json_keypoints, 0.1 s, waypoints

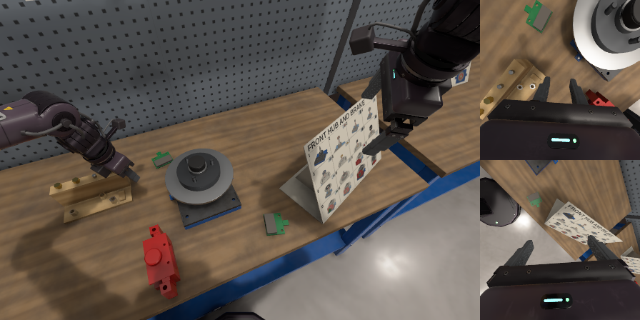R 443 -234 454, 29 0 -96, 94 -19 29, 110. L 529 335 166, 18 -12 -98, -48 -88 1, 39. Base. Head 0 50. Camera 132 1 719, 64 0 -77, 0 -100 0
{"right": {"points": [408.5, -233.6, 569.3, 382.3, -221.3, 435.9, 504.4, -246.3, 473.0]}, "left": {"points": [507.3, 348.9, 283.2, 515.2, 309.2, 166.5, 543.7, 360.8, 165.7]}, "base": [0.0, 0.0, 0.000], "head": [-0.001, 0.879]}

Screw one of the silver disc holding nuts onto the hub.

{"right": {"points": [409.1, -235.7, 569.0, 382.3, -222.9, 435.8, 504.8, -246.6, 472.3]}, "left": {"points": [516.1, 399.4, 279.4, 516.1, 365.7, 160.5, 537.9, 420.5, 159.6]}, "head": [0.010, 0.879]}
